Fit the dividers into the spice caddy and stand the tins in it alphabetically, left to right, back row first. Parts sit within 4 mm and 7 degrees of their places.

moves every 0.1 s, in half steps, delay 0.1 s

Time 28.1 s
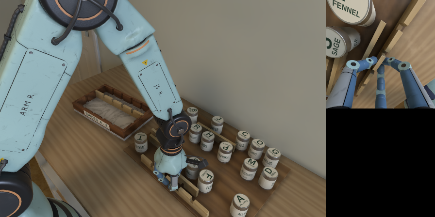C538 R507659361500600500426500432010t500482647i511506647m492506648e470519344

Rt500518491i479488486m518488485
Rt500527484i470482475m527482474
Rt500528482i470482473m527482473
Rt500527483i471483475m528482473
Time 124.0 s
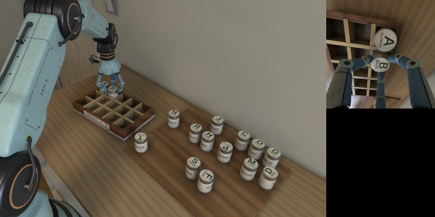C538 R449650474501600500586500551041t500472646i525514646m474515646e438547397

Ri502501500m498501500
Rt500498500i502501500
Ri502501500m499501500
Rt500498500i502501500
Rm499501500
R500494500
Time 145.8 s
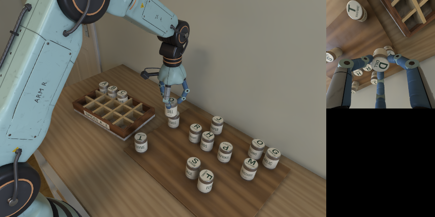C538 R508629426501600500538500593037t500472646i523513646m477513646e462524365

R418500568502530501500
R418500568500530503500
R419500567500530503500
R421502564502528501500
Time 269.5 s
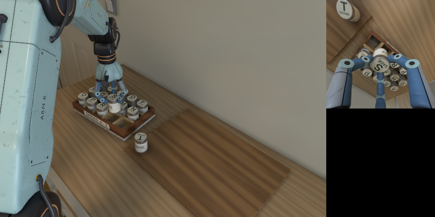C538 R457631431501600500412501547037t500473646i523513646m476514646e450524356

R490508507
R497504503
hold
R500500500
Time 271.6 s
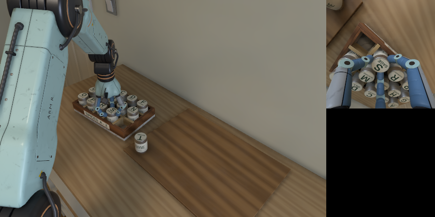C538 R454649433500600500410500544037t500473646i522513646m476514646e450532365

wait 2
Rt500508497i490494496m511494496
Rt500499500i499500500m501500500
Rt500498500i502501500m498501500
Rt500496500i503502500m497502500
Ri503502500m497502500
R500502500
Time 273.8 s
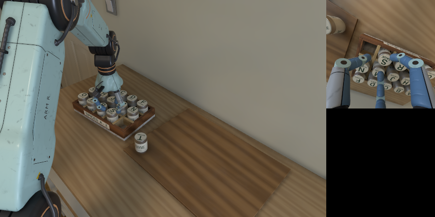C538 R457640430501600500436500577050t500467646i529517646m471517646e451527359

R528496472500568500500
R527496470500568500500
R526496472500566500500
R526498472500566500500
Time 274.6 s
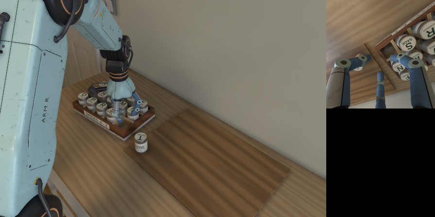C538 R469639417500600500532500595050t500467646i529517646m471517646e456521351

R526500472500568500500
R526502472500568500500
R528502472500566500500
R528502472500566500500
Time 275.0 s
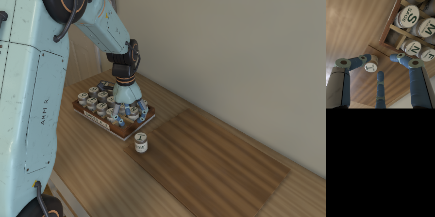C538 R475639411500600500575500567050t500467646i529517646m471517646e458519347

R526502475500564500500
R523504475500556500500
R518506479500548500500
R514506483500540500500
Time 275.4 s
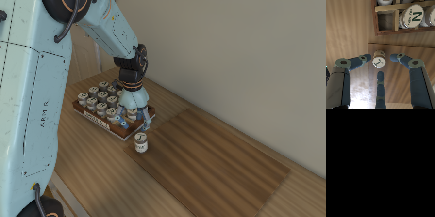C538 R480640405500600500597500525050t500467646i529517646m471517646e460518344

R510506490500530500500
R506506494500520500500
R503506497500512500500
hold
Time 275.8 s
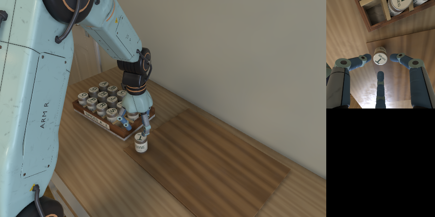C538 R483641403500600500600500501050t500467646i529517646m471517646e461517344

hold
hold
R504504493
R506508489
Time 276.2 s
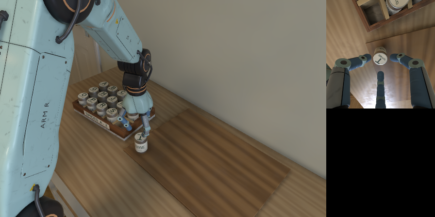C538 R483641402500600500600500499050t500467646i529517646m471517646e461518344

R504516490
R503524497
R501528501
R499528501
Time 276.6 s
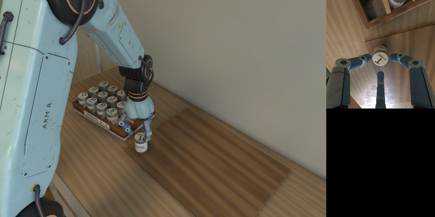C538 R484646401500600500600500499050t500467646i529517646m471517646e462518345

R499524501
R500520500
R500514500
R500508500
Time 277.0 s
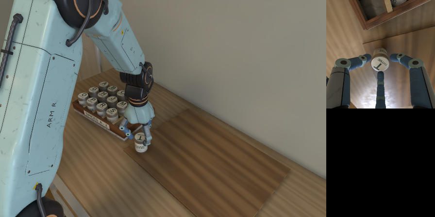C538 R484651401500600500600500499050t500467646i529517646m471517646e463521348

hold
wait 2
Rt500503500i496498500m504498500
hold
Rt500503500i496498500
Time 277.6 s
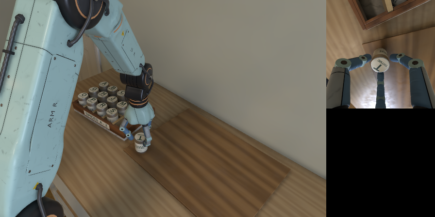C538 R484651401500600500600500499048t500468646i527516646m472516646e464521349

Rt500503500i496498500m504498500
Rt500503500i496498500m503498500
Ri496497500m503498500
Ri496497499m504497499
Rt500509497i488493495m512493495
Rt500515494i481489490m520489490
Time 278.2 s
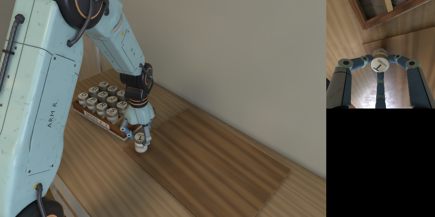C538 R484651401500600500600500499039t500471646i523513647m476514646e464521349

Rt500517493i479488489m521488489
Rm520489490
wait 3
R500496500
R500486500
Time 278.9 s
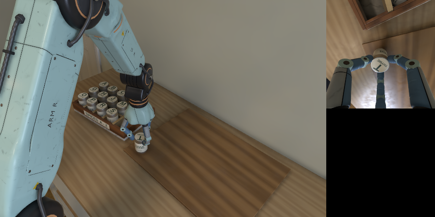C538 R484651401500600500600500499037t500472646i522513646m477513646e464521349

R499472499
R499458499
R500442500500498500500
R499432501500494500500
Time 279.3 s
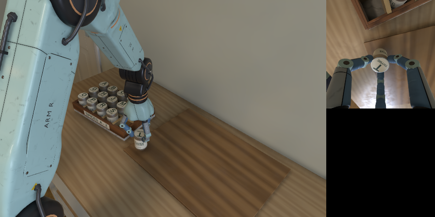C538 R484646401500600500600500499037t500472646i522513646m477513646e462519345

R494438506500480500500
R491458511500456500500
R490478516499440499500
R487484518499434499500
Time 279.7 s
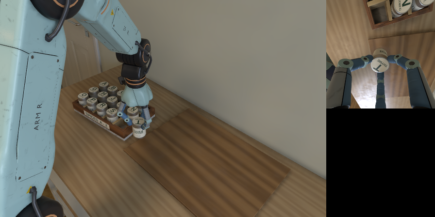C538 R482633402500600501599500517037t500472646i522513646m477513646e459514339

R484488518499434501500
R483490520499434501500
R484492521500434500500
R484494521500434500500
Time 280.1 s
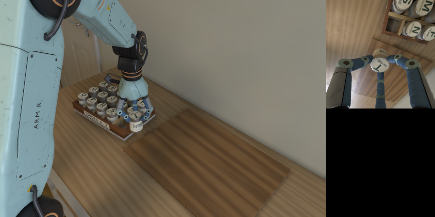C538 R479630406500600500578500562037t500472646i522513646m477513646e458515340

R483496523500436500500
R483498523500436500500
R483498523500434500500
R482500521500434500500
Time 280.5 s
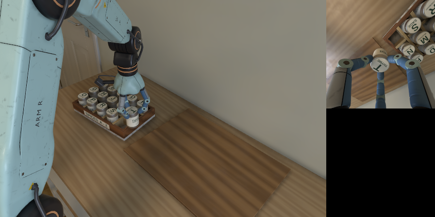C538 R476629411500600500539500592037t500472646i522513646m477513646e457516343

R482500521500434500500
R483500523500434500500i481488490m519488491
R484502521501436499500
R484502521501436499500
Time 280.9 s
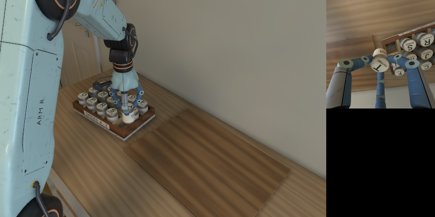C538 R472629416500600500489500599037t500472646i522513646m477513646e456518346

R482502521500434500500
R482502521500434500500
R486504520500438500500
R486506520500442500500
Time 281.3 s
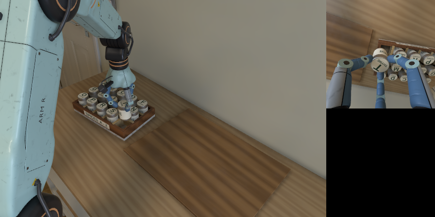C538 R468630421500600500443500582037t500472646i522513646m477513646e455519349

R487506515500450500500
R490506510500460500500
R494508508500472500500
R497508506501484499500
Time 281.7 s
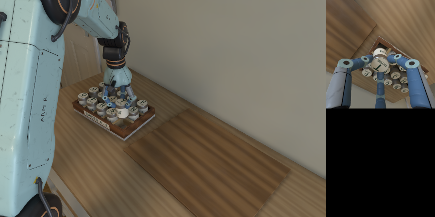C538 R465631424500600500416500555037t500472646i522513646m477513646e454521352

R499506501501490499500
R499502499500496500500
R500500500
hold
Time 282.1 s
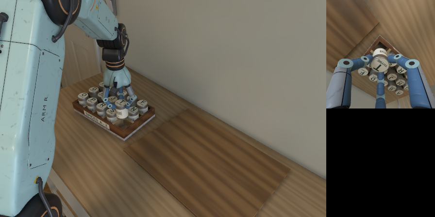C538 R465633425500600500412500547037t500472646i522513646m477513646e454522353

hold
R499510499
R497520500
R497528500
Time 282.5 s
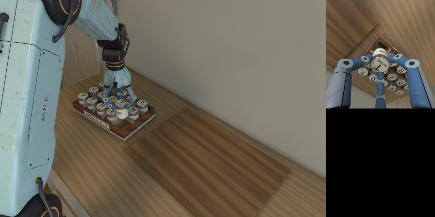C538 R465634425500600500412500547037t500472646i522513646m477513646e454522353

R500530500500498500500
R500526500
R500520500
R500518500
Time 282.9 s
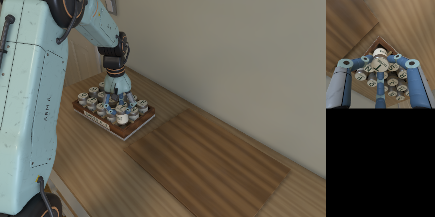C538 R465640425500600500411500546037t500472646i522513646m477513646e454524356

R500516500
R500520500
R500524500
R500526500
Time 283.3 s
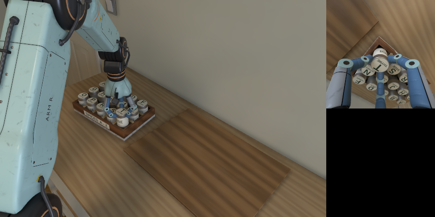C538 R465644425500600500411500546037t500472646i522513646m477513646e454526358

R500524500
R500518500
R500512500
R500508500
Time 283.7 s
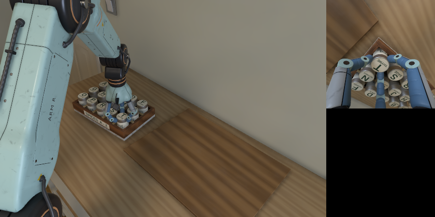C538 R465649425500600500411500546037t500472646i522513646m477513646e455528360

hold
hold
R500500500
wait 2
Rt500508497i490493496m510494496
Rt500501500i499500500m501500500
Rt500498500i502501500m498501500
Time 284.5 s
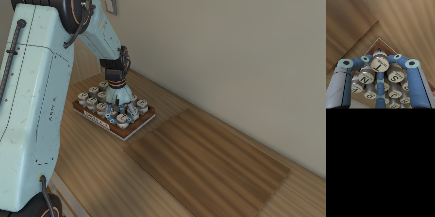C538 R465650425500600500411500546038t500472646i522513646m477513646e455529361

Rt500496500i503502500m497502500
Rt500490500i511506500m491505500
Rt500489500i511506500m490506500
Rt500493500i508504500m493504500
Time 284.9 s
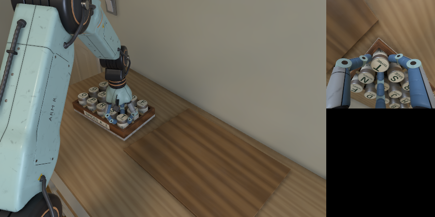C538 R465650425500600500411500546047t500467646i526515646m473516646e455529361

hold
hold
hold
R500494500
R500484500
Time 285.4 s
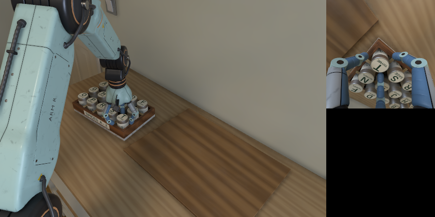C538 R465650425500600500411500546063t500460646i534519646m466520646e455529361

R500472500
R500458500
R500440500
R500424497
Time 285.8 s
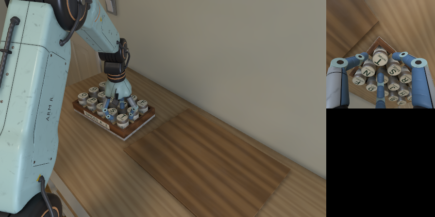C538 R465642425500600500411500546063t500460646i534519646m466520646e454526358

R501414487
R504408470
R510418445
R515442418
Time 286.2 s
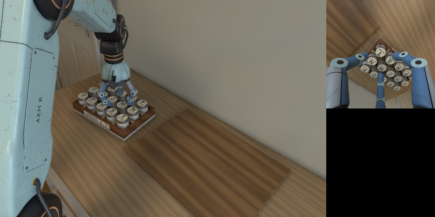C538 R465623420500600501411500546063t500460646i534519646m466520646e453518347

R517468407
R515488410
R513498419
R510500436
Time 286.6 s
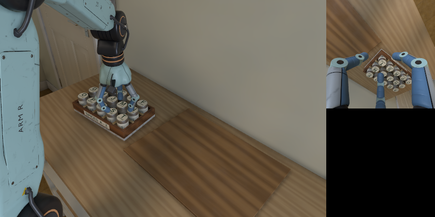C538 R468617401500600501411500546063t500460646i534519646m466520646e452509330

R510502453
R506502469
R503500483
R501500493
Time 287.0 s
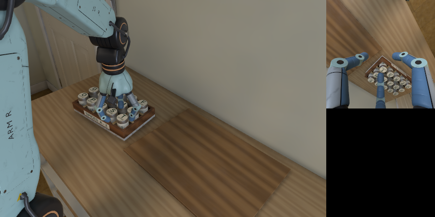C538 R470617391500600501411500546063t500460646i534519646m466520646e451506321

hold
hold
hold
hold
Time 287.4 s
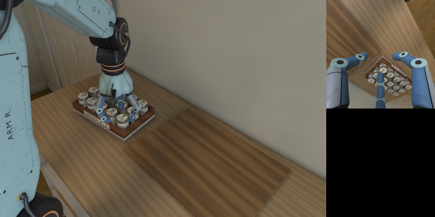C538 R470617391500600500411500546063t500460646i534519646m466520646e451506321

hold
hold
hold
hold
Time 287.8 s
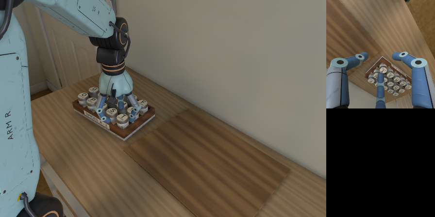C538 R470617391500600500411500546063t500460646i534519646m466520646e451506321

done
